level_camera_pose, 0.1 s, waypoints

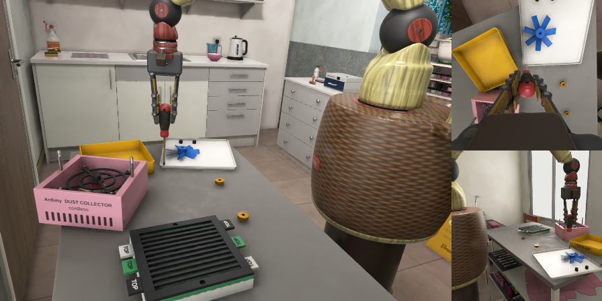R -157 263 890, -1 100 0, 99 1 10, 29. Camera 434, 3 37 93, 100 -7 0
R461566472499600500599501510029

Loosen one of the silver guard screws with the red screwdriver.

R465566469499600499599501510021
